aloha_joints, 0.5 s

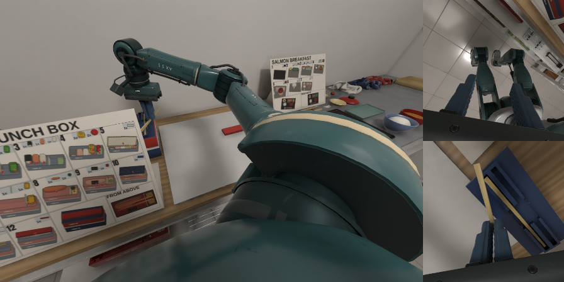R joints 88 44 -72 76 -95 106 -89, 543 -297 156, 0 1 -100, 87 50 0, 5. L joints 122 77 -92 132 -55 93 -126, 282 234 221, -4 -27 -96, -12 -95 27, 50. Torso joints 360. Base. Head -53 42. Camera 80 -67 444, 45 -59 -67, -80 -60 0
[2.126, 1.343, -1.612, 2.312, -0.957, 1.627, -2.205, 0.45, 1.544, 0.770, -1.264, 1.327, -1.651, 1.844, -1.547, 0.04, 0.360, 0.000, 0.000, 0.000, -0.927, 0.733]

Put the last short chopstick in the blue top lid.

[2.126, 1.343, -1.612, 2.312, -0.956, 1.627, -2.206, 0.45, 1.549, 0.598, -1.306, 1.087, -1.701, 1.774, -2.118, 0.04, 0.360, 0.000, 0.000, 0.000, -0.926, 0.733]
